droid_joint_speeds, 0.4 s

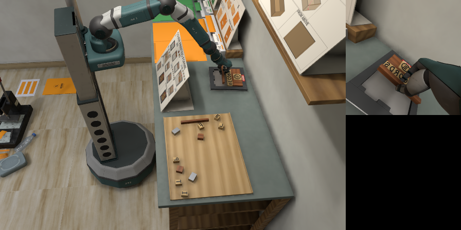R joints 11 66 78 1 8, 727 -104 62, 0 9 -100, 96 -29 -3, 0, tips 16 36 125, 16 59 126, 7 45 63. Torso joints 786. Base. Camera 76 -1222 1172, 18 61 -77, 96 -28 0

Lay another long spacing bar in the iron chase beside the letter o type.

[-0.01, 0.00, 0.00, 0.02, 0.00, 1.00, 0.000, 0.000, 0.000, 0.000, 0.000, 0.000, 0.000, 0.000, 0.000, 0.000, 0.000, 0.000, 0.000]
